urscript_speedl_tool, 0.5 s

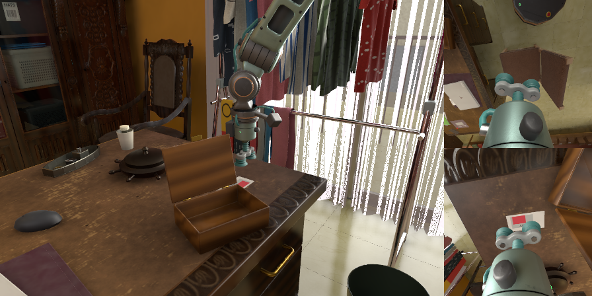R 49 326 721, 0 100 0, -53 0 -85, 40. L 223 -2 162, 0 100 0, 48 0 -88, 40. Camera 1103, -1 37 93, 100 3 0

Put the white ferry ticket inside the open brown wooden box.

speedl(in_tool([-0.035, -0.003, 0.043, -0.01, 0.00, 0.16]), a=5) # right
rq_move(0) # right
speedl(in_tool([0.000, 0.000, 0.000, 0.00, 0.00, 0.00]), a=5) # left
rq_move(0) # left
